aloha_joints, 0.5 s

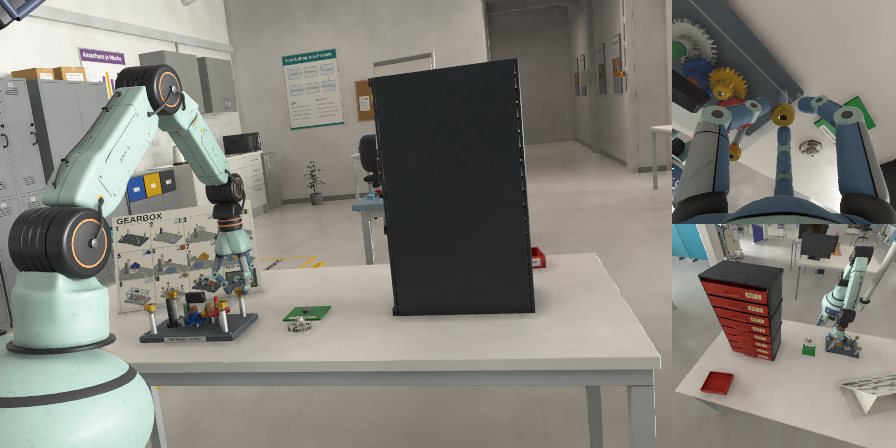R joints -19 33 95 -5 42 71, 475 177 92, 0 0 -100, 67 -74 0, 38, tips 0 -27 147, 23 13 147, -23 14 147. Torso joints 205. Base. Camera -524 -1008 472, 75 64 -16, 63 -77 -12
[-0.339, 0.582, 1.665, -0.092, 0.725, 1.236, 0.27, 0.000, -0.027, 0.147, 0.023, 0.013, 0.147, -0.023, 0.014, 0.147, 0.205, 0.000, 0.000, 0.000]

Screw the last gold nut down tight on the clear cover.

[-0.339, 0.582, 1.666, -0.091, 0.723, 0.089, 0.26, 0.000, -0.026, 0.147, 0.023, 0.013, 0.147, -0.023, 0.014, 0.147, 0.205, 0.000, 0.000, 0.000]
